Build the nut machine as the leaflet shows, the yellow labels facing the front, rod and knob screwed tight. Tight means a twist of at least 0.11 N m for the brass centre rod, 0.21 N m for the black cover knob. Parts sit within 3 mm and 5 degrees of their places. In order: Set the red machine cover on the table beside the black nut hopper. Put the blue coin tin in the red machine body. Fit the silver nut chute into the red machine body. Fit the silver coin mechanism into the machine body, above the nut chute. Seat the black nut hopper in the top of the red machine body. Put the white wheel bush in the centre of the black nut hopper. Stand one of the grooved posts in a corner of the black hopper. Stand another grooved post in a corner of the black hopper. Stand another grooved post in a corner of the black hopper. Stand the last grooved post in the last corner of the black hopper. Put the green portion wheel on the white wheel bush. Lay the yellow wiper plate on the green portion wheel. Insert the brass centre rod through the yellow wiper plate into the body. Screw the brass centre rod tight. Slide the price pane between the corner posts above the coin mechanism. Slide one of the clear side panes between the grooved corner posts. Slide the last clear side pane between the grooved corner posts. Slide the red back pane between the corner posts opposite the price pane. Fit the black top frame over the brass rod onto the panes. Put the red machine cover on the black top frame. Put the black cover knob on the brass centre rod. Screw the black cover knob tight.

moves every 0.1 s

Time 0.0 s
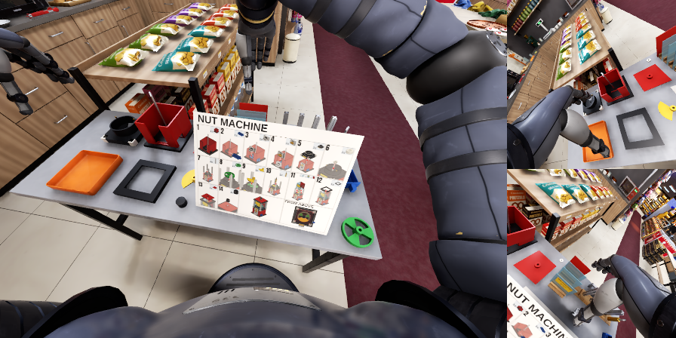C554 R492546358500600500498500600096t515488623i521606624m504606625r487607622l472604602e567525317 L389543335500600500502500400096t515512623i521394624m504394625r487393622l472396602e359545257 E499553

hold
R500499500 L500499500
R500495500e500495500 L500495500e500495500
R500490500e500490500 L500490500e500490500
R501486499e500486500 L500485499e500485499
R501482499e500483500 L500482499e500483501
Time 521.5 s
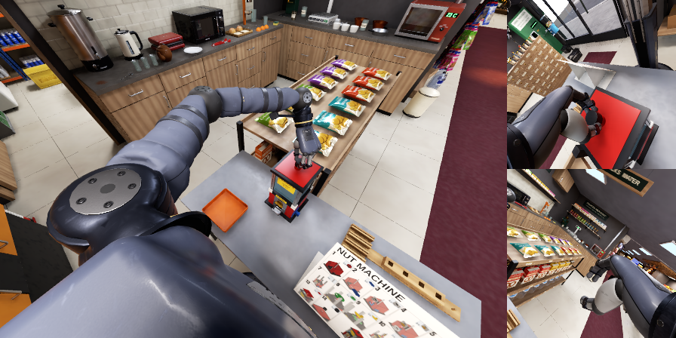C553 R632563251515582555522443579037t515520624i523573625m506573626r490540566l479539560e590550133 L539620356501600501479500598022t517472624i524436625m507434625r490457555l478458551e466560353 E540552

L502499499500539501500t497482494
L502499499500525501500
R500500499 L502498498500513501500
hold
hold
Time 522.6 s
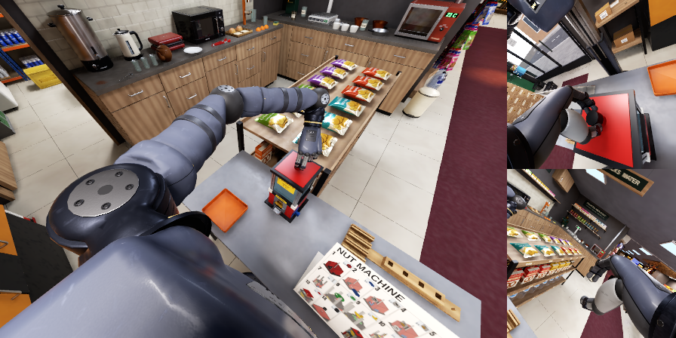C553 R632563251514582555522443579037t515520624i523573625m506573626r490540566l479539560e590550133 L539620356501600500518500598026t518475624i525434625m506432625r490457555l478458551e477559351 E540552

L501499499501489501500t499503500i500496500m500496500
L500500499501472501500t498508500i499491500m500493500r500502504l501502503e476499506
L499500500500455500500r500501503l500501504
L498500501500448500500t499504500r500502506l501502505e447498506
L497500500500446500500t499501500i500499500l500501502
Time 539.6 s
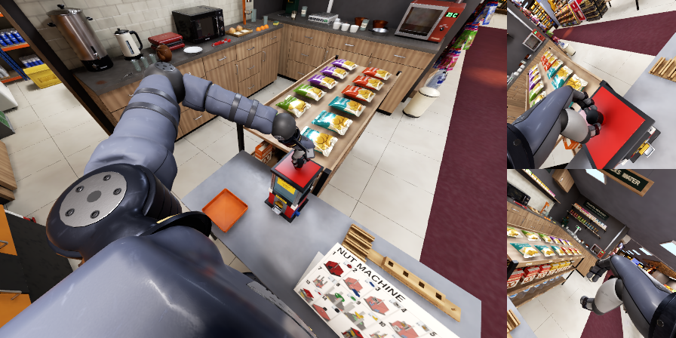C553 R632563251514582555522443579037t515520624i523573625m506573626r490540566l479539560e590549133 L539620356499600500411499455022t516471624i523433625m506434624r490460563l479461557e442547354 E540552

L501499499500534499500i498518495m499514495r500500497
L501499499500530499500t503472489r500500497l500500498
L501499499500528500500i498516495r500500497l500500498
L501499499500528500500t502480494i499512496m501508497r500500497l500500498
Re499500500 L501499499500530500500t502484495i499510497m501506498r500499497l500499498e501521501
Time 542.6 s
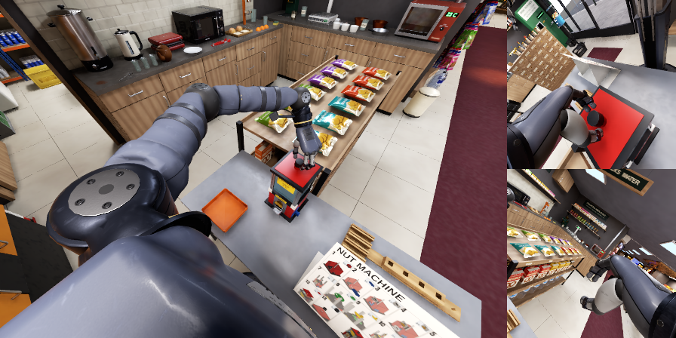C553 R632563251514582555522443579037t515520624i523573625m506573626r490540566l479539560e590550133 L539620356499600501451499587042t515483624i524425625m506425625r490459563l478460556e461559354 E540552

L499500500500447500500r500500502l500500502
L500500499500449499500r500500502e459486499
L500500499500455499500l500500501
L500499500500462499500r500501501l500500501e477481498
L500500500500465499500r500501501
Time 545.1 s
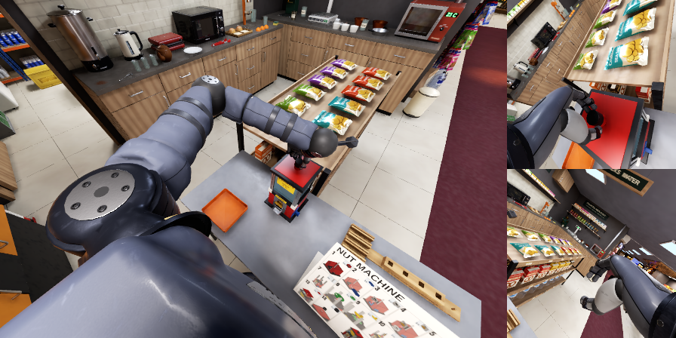C552 R632563251514582555522443579037t515520624i523573625m506573626r490540566l479539560e590550133 L539620356500600500511500401033t515477624i524429626m507428625r490460566l479461560e466554354 E540552

L499500500500511500500t500496500i500506500m500504500r500500501l500499500
L499500500500528500500i500505500r500500501l500500501
L500500501500544500500t499504501i500499500m500503501l500500501e460491503
L499500500500552500500t500494499i499503499m500502500r500500499
L498500500500554500500t501480494i499510497m500506497r500500497l500500497
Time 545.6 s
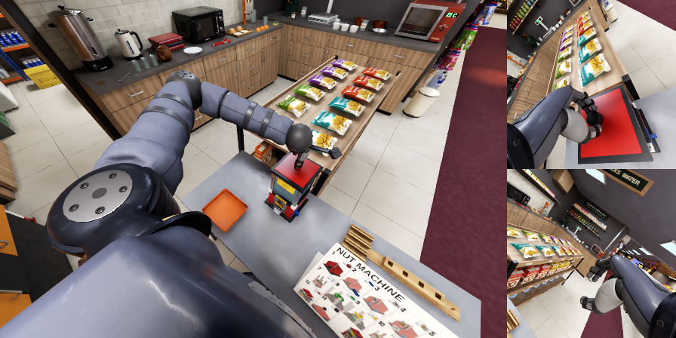C552 R632563251514582555522443579037t515520624i523573625m506573626r490540566l479539560e590550133 L539620356499600500445499416026t516474624i523433625m506433625r490460566l479461560e452551355 E540552

L499500499499550499500t502470489i498516495m500512494e463490497
Re500501499 L500500499499546499500t502471489i498517495m499514494r500500497l501500497e476483497
L501499499500541499500t501472489m499515494r500500497l501499497
L500499500500534499500i498517495r500500497
L500499500499530500500t502471489m500514495r500500497l500500498
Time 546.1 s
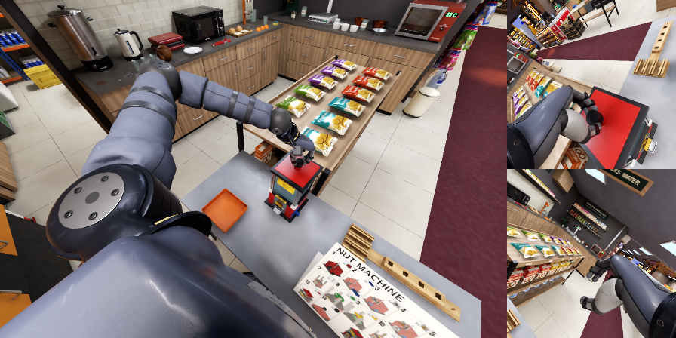C553 R632563251514582555522443579037t515520624i523573625m506573626r490540566l479539560e590550133 L539621356499600500403499478022t516471624i524435625m506434624r490460561l479460555e440545353 E540552

L500499500499529500500t502473490i497515495m500513495r500500497l500500498
L500499500500529500500t501474490i497514495l500500498
L500499500500530500500t501476492i498513496m500511496r500499498l500499498e502517501
L500499500500531500500t500478492m500510496
L500499500500533500500t500479493i498512497r499499498l500499499
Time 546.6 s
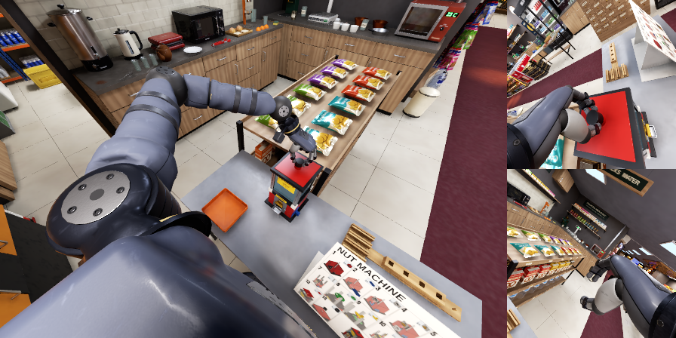C552 R632562251514582555522443579037t515520624i523573625m506573626r490540566l479539560e590550133 L539620356499600500406499533022t516472624i524435625m506434624r491459558l479459552e442549354 E540552

L500499500500539500500i498511497m500509497r499499499l500499499
L500499499500545500500t500480494
L501499499500549500500t500481494r500498499e541508501
L501499499500552500500
L500499499500554500500
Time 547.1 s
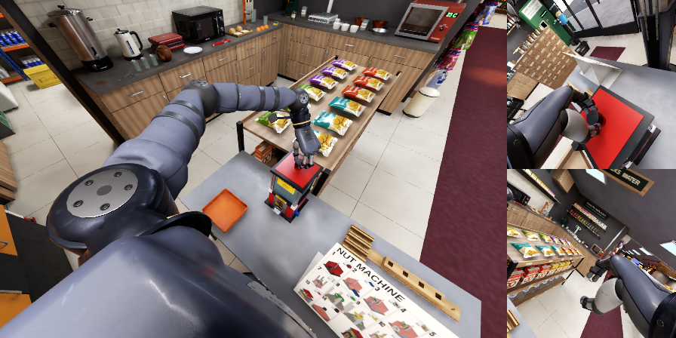C553 R632563251514582555522443580037t515520624i523573625m506573626r490540566l479539560e590550133 L539621356500600500457500590023t516472624i524435625m506434625r490457556l478458551e460557354 E540552

L500499499500553501500t500480494e552500492
L501498499501541501500t500479493i498512496
L500498499501526501500
L500498499501513501500
L500498499501505501500
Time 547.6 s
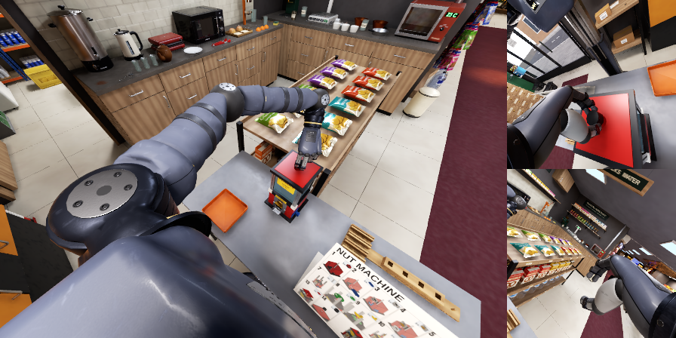C553 R632564251514583555522444580037t515520624i523573625m506573626r490540566l479539560e590550133 L539621356500600499520501598023t516473624i524435625m506434625r490457556l478458551e477557351 E540552

L501498499t499478492
hold
L500498499t499482494i499510497m500507497
Lt500493499i499504499m500503499
L500498499501499500500t500501500i500499500m500499500
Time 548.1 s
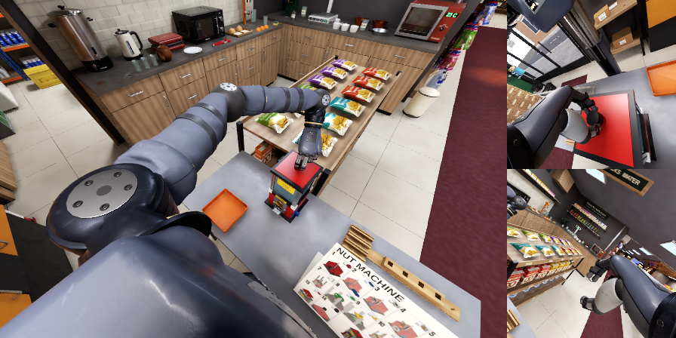C553 R632564251514582555522443580037t515520624i523573625m506573626r490540566l479539560e590550133 L539621356500600500520500598024t516474624i524435625m506434625r490457556l478458551e478557351 E540552

Lt500502500i500498500m500498500
L500499499500498500500t500502500i500497500m500497500
L500499500500495500500t500503500i500496500m500496500
L500500500500491500500t499506500i500492500m500493500r500502503l500501503
L500501500500474500500t499506500r500502507e478498506
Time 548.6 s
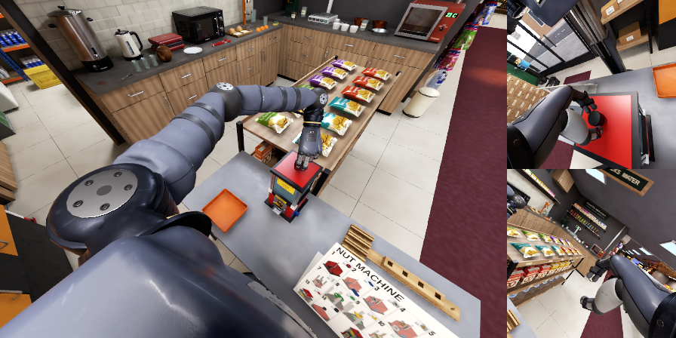C552 R632564251514582555522443579037t515520624i523573625m506573626r490540566l479539560e590550133 L539621356500600500508500600037t516480624i524427625m506427625r490459558l478459553e475557352 E540552

L499501500501456500500t499504500l501502506
L498499501500448500500t499501500r500500503
L498499501500447499500r500500502l500500503e447494504
L498500500500447499500r500500502l500500502
L500500499500448500500m501500500r500500502
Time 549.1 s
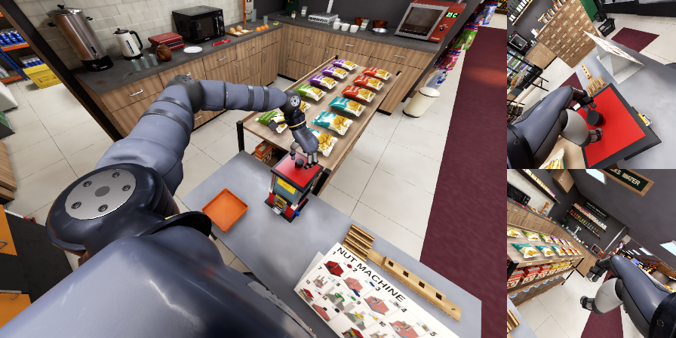C553 R632563251514582555522443579037t515520624i523573625m506573626r490540566l479539560e591550133 L539620356499600501422499563042t515482624i524425625m506425625r490459564l478460558e451554355 E540552

L501499499500455500500r500500502e470483498
L500499500500463499500l500500501
L500500500500467499500e488480498
L499501500500469499500
L499500500500470499500e496492499
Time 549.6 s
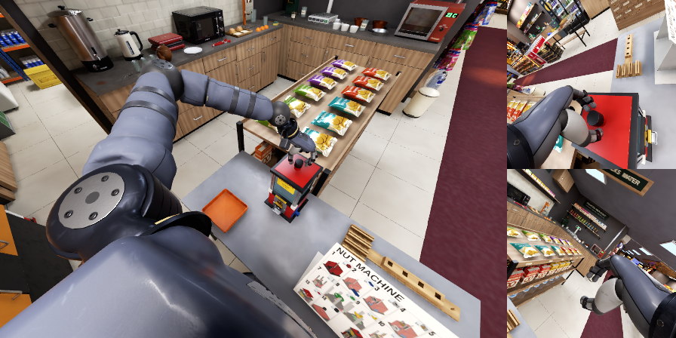C552 R632564251514582555522443579037t515520624i523573625m506573626r490540566l479539560e590550133 L539621356499600500400499500042t515482624i524425625m507425625r490459566l478461560e441545354 E540552

L500500499500471500500
L500500499500471500500
L501500500500467500500
L501500501500463500500
L501499501500460500500
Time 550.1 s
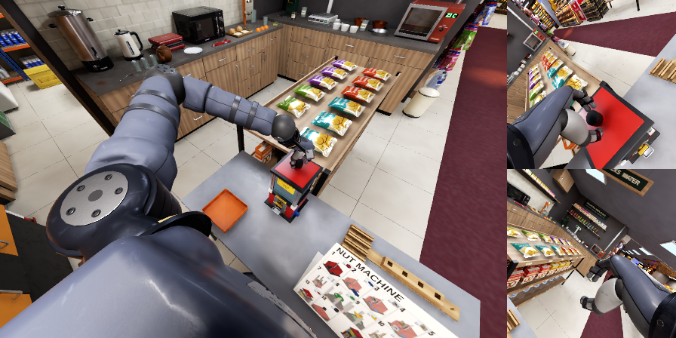C552 R632564251514582555522443579037t515520624i523573625m506573626r490540566l479539560e590550133 L539621356500600499419499442042t515482624i524425625m507425625r490459566l478461560e442548354 E540552

L500499501501454500500
L500500500501448500500e540509503
L501500500500446500500
L501500500500448501500e547507499
L500500499500461502500
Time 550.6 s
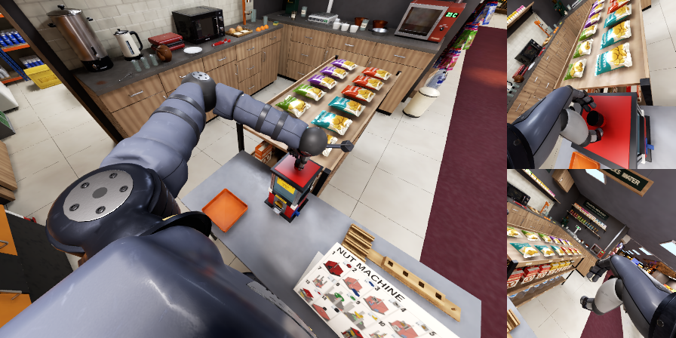C552 R632563251514582555522443579037t515520624i523573625m506573626r490540566l479539560e590550133 L539620356501600500498500400042t515482624i524425625m507425625r490459566l478461560e460552355 E540552

L500500499500476502500
L499500500500488501500
hold
L499500500
hold
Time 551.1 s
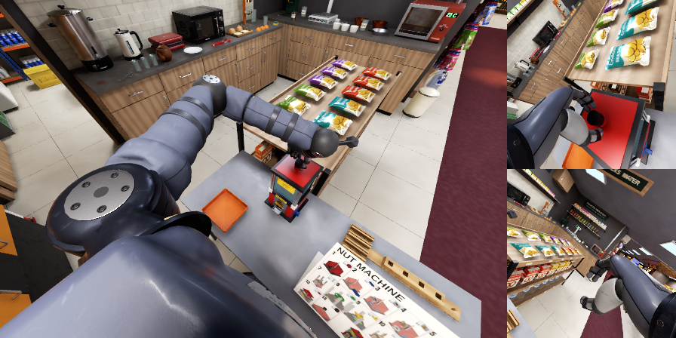C552 R632563251514582555522443579037t515520624i523573625m506573626r490540566l479539560e590550133 L539620356500600500514500401042t515482624i524425625m507425625r490459566l478461560e467554354 E540552

Lt500496500i500504500m500503500
L500500500500501500500t500488500i500511500m500511500
L500500500500502500500t500492499i499504500m499503500l501500499
L499500500500505500500t500499500i500502500m500501500l501500500
L499500500500511500500t500498499i500502499m500502499
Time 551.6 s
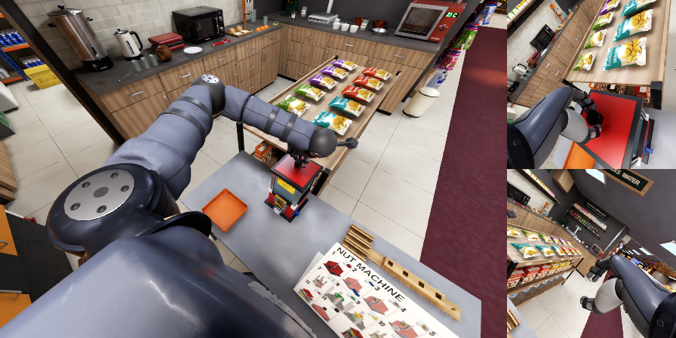C552 R632563251514582555522443579037t515520624i523573625m506573626r490540566l479539560e590550133 L539620356500600500508500400029t515475624i524431625m506430625r490459566l479461559e466554354 E540552

L500500501500528500500t501485496i499510498m500509498r500500498l500500499e476491503
L500500500499544500500t503473491i498515496m499514495r500500497l500500497
L499499500499552500500t503469489i498516496m499514495
L499499500500553499500r500500497l501500497e456491499
L499499500500549499500i498515495m500513495r500500497
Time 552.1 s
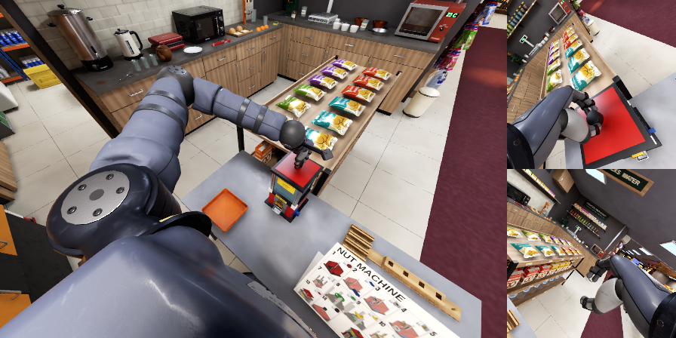C552 R632563251514582555522443579037t515520624i523573625m506573626r490540566l479539560e591550133 L539620356499600500430499429022t516472624i524435625m505434624r490459562l479461556e448549355 E540552

Re500502500 L500500499499545500500l501499498e475486497
L500500500499540500500t501473489i497514495r500500497l500500498
L500499500499534499500t501475491i497513496m500512496l500500498
L500499500499530499500t501476491i498512496m500511496r500499497l500500498
L500499500500528500500t500477492i498512496m500510496l500499498
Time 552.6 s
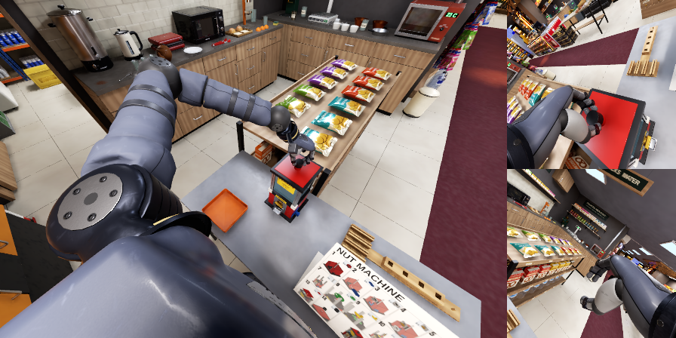C552 R632563251514582555522443579037t515520624i523573625m506573626r490540566l479539560e590551133 L539621356500600499401500488022t516472624i524435625m505434625r490459558l479460553e440544353 E540552

L501499500501528500500t500478493i498511497
Re500499500 L501499500500530500500t500479493m501509497r499499499l500499499e502520501
L500499500500531500500l500499499e502530500
L500499500500532500500t499479493r500499499e508531500
L501499500500540500500r500499499
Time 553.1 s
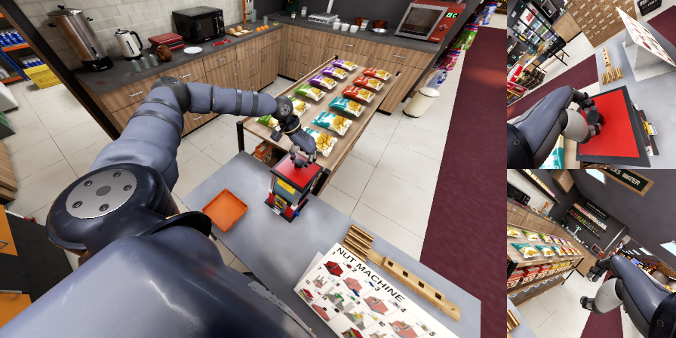C553 R632563251514582555522443580037t515520624i523573625m506573626r490540566l479539560e590550133 L539621356500600500411500545023t516472624i524434625m506434625r490458556l478458551e442554354 E540552

L501499500500548500500i498511497
L501499499500552500500
L501499499500554501500
L501499499500555501500e556500496
L500499499501553501500t497478492e554493494
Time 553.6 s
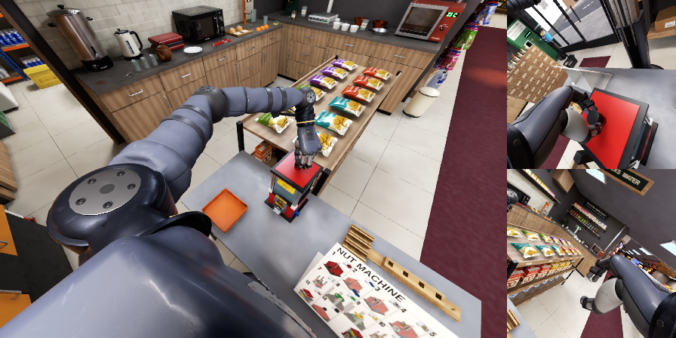C553 R632563251514583555522444580037t515520624i523573625m506573626r490540566l479539560e590550133 L539620356501600500488501599023t519472624i523434625m506434625r490457556l478458551e465560353 E540552

L500499499501540501500
L501498499501525501500t493477492i499512496m500510496
L500498499501513501500t492476491i499513496
L501498498
Lt491476491i499512496
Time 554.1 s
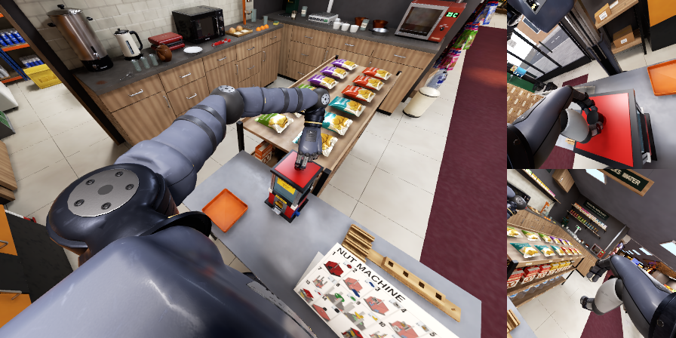C553 R632563251514582555522443580037t515520624i523573625m506573626r490540566l479539560e590550133 L539621356501600499520500598021t520472624i524435625m506435625r490457556l478458551e477559351 E540552

R500500498
L501498499t493483495i499508498m500507498
L501498499501500501500t497494498i499502499m500502499
L500498499501499501500t500501500i500499500m500499500
R501500500 L500499499501497501500t500502500i500498500m500498500
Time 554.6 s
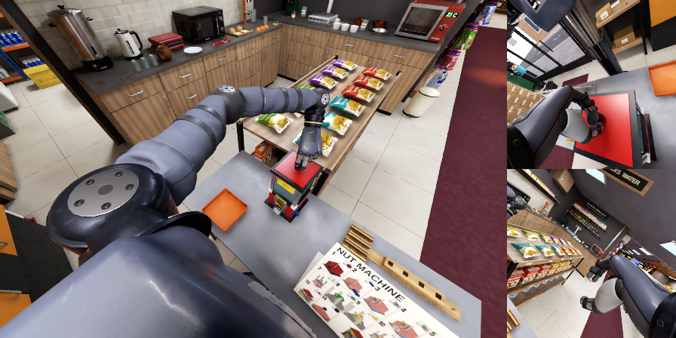C553 R632563251514582555522443579037t515520624i523573625m506573626r490540566l479539560e590550133 L539620356500600500518500598025t521474624i524434625m506434625r490457556l478458551e477559351 E540552

L500499499501492500500t499503500i500497500m500497500
L500499500501472500500t499503500i500496500m500496500e474497506
L499500500501453501500t496507500i500492500m500493500r500500503l500501504
L498500500500446500500t494507500m500494500r500501504l500501503
L498500500499448499500t496504500r500502507l501502506e449496504
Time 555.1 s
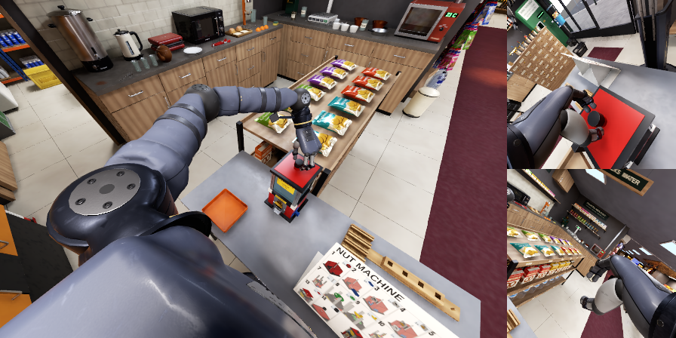C552 R632563251514582555522443579037t515520624i523573625m506573626r490540566l479539560e590550133 L539621356499600501451499587041t517482624i524426625m506426625r490458559l478459554e460559354 E540552

L498499500499462499500t498501500m500498500r500501504l500501503
L500499500500479500500r500499503l500500503
L501500500500491500500r500500502l500500502
Lr500500502l501501502
Lt499500500l501500501
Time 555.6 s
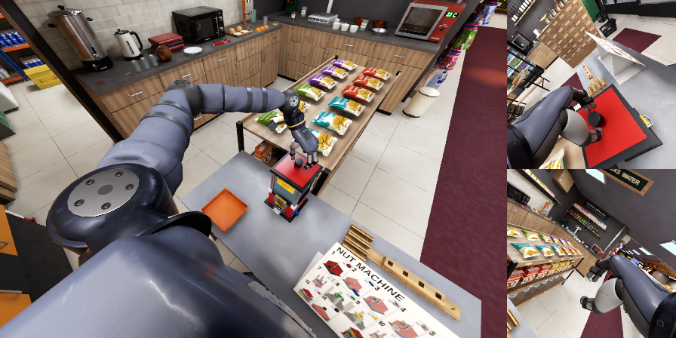C552 R632563251514582555522443579037t515520624i523573625m506573626r490540566l479539560e590550134 L539620356500600500428500569042t516482624i524425625m506425625r490459564l479461559e449557354 E540552

Lr500501501l501500501
Lr500501501l500500501
hold
Lr500500501
L500501499
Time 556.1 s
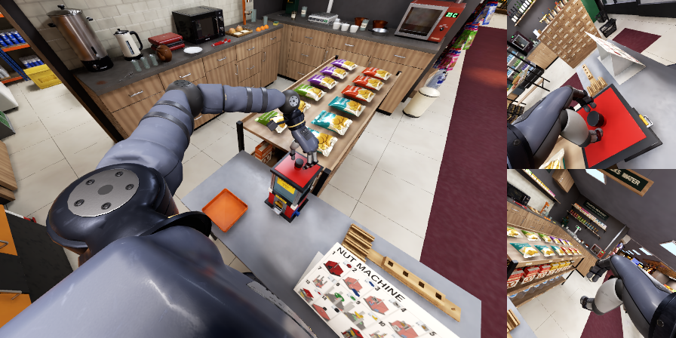C552 R632563251514582555522443579037t515520624i523573625m506573626r490540566l479539560e590550133 L539620356500600500428500569042t515482624i524425625m506425625r490460566l479461560e450557354 E540552

hold
L499500500
hold
hold
Lt500495500i500505500m500504500
hold
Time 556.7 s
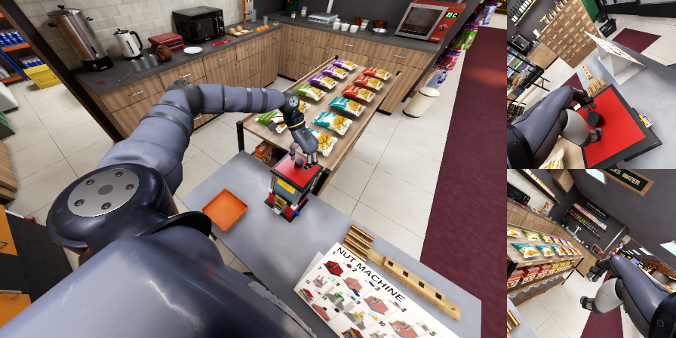C552 R632563251514582555522443579037t515520624i523573625m506573626r490540566l479539560e590550133 L539620356500600500428500569040t515481624i524426625m506426625r490460566l479461560e450557354 E540552

Li500505500m500504500
Lt500496500i500505500m500504500
Lt500496500i500505500m500504500
Lt500496500i500505500m500504500
Lt500501500i500505500m500504500
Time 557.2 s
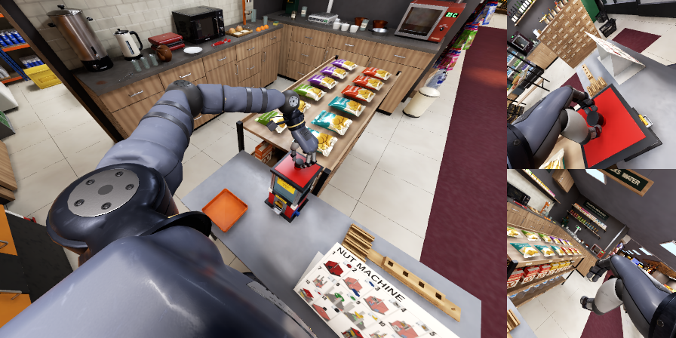C552 R632563251514582555522443579037t515520624i523573625m506573626r490540566l479539560e590550133 L539620356500600500428500569027t515475624i524434625m506432625r490460566l479461560e450557354 E540552

Li499500500m500501500
Lt501487497i499505498m500504498r500500499l500500499
R499500500 Lt502473492i498511496m500510496r500500497l501500497
Lt504465486i498517494m499515493
Lt503467487r500500497l501499497
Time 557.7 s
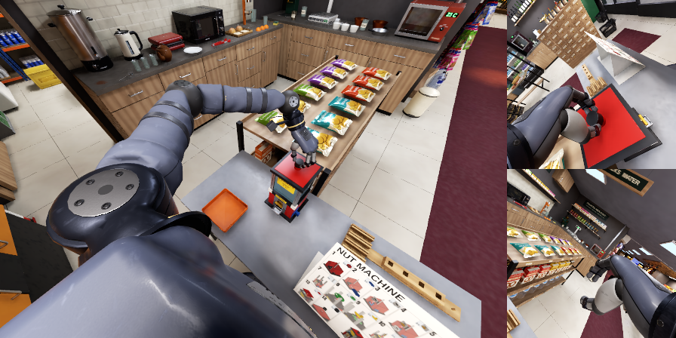C553 R632563251514582555522443579037t515520624i523573625m506573626r490540566l479539560e590550133 L539620356500600500428500570022t515473624i524436625m506434624r490460564l479461557e450557354 E540552

Li497517494m499516493r500500497l501500497
Lm500516494r500500497l500500498
Lr500500497l500500498
Lr500500497l500500498
hold
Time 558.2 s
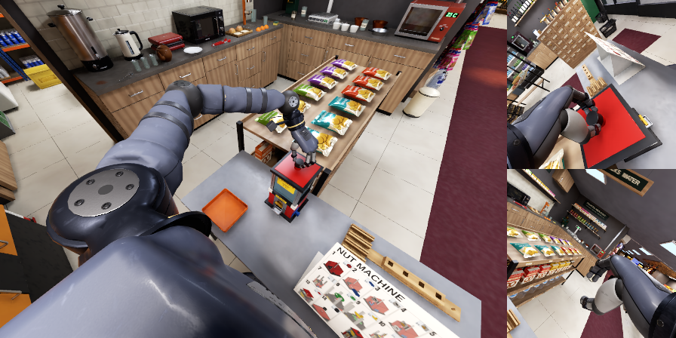C552 R632563251514582555522443579037t515520624i523573625m506573626r490540566l479539560e590550133 L539620356500600500428500570022t515473624i524437625m506434624r490460559l479460554e450557354 E540552

Lt504467487r500499498l500499498
hold
L501499500501505500500
L501499500501512500500r499499499l500499499
L500499500500519501500
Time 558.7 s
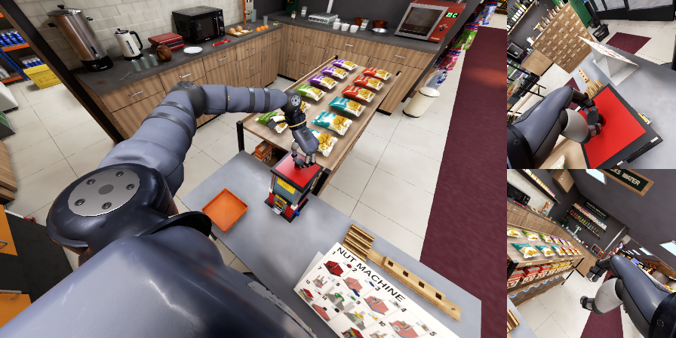C553 R632563251514582555522443579037t515520624i523573625m506573626r490540566l479539560e590550133 L539620356500600500437500578021t517473624i524437625m506435624r490459557l478459551e452558354 E540552

L500499500500524501500
L500499499500529500500t499468487m500514494r500499499
L499499499500532500500e532499498
L499499499500533501500t494468487m500511495r500499499
L499499499501533501500
